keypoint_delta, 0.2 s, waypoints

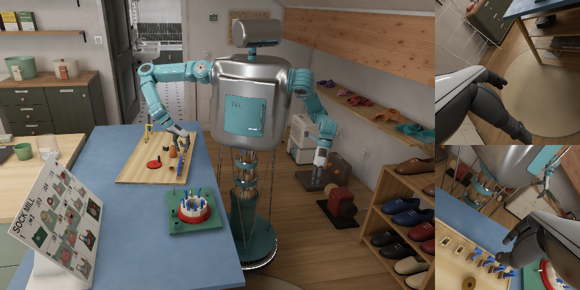R -168 666 1255, 0 100 -6, 99 0 -14, 10, tips 15 29 125, 16 64 126, 6 44 74. L 455 704 1093, 2 99 15, 29 -14 94, 96, tips 15 12 123, 21 -106 124, 4 -106 125. Base. Camera 794, 1 45 89, 100 -1 0

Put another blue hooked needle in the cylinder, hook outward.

R492520520505500498497500505t500500500i500500500m500500499 L500500500 B500500500
